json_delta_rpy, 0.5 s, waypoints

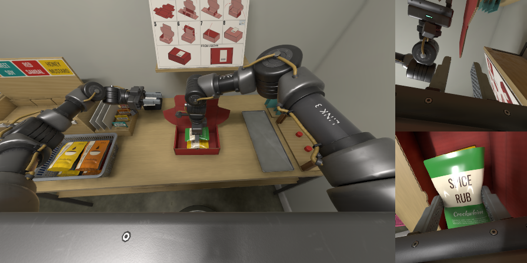R 523 2 967, 6 0 -100, 100 1 6, 62. L 609 182 1127, 1 -100 -7, 100 1 1, 34. Base. Head 0 54. Camera 123 0 1534, 59 0 -81, 0 -100 0

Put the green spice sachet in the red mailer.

{"right": {"position": {"x": 7.3, "y": -2.3, "z": -46.0}, "grip": 0.56}, "left": {"position": {"x": -0.2, "y": 0.7, "z": 0.2}}, "base": {"forward": 0.5, "left": 0.0, "turn_left": 0.0}, "head": {"pan": -0.4, "tilt": 0.0}}
